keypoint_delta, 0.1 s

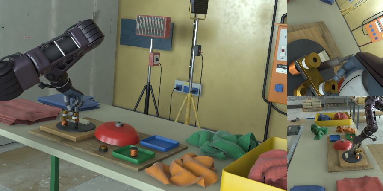R -250 399 1504, 24 96 -12, 43 1 90, 10, tips 13 24 104, 12 56 105, 6 37 60, -8 34 53, -18 33 48. Base. Camera 505, 2 20 98, 100 -7 0

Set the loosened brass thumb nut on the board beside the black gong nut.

R499499482519501542490501527t500513496i502486496m500500497r500500499l501501498 B500500500
